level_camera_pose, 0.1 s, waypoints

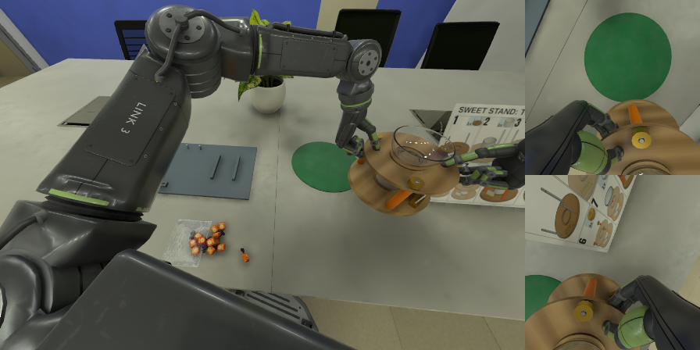R 437 308 277, -78 53 32, 48 85 -21, 5, tips 15 38 124, 23 59 126, 4 57 126, -10 43 56, -22 42 51. L 282 310 342, 78 52 -34, 48 -85 -20, 5, tips 16 -36 124, 25 -57 126, 7 -57 125, -10 -43 56, -22 -42 51. Base. Head 20 50. Camera 511, 0 77 64, 100 0 0
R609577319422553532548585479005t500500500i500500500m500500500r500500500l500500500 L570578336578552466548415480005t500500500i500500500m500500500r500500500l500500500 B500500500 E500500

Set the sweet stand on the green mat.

R609577319422554532549584479000t506517493i499489496m501487493l501499500 L570577335578553466548415479000t501482493i497511496m499513492l501501501 B501499515 E500498
